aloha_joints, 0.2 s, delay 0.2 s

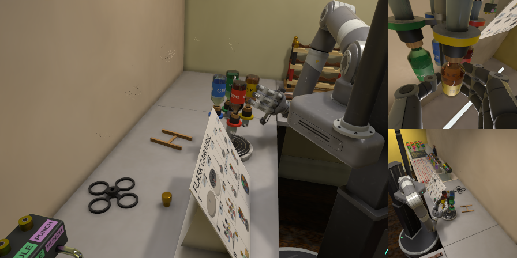R joints 33 74 12 112 10 131 42, 408 114 254, -6 89 45, -100 -5 -3, 42, tips 0 -34 175, 30 28 177, 0 32 178, -30 30 178. Torso joints 839. Base. Camera -481 759 660, 80 -37 -47, -40 -91 3
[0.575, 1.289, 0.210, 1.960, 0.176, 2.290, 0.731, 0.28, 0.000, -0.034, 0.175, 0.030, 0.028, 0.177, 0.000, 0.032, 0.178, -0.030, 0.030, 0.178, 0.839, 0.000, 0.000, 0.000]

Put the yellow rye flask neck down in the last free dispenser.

[0.569, 1.313, 0.204, 1.938, 0.178, 2.285, 0.731, 0.18, 0.000, 0.005, 0.158, 0.030, 0.010, 0.171, 0.000, 0.009, 0.171, -0.030, 0.010, 0.171, 0.839, 0.000, 0.000, 0.000]
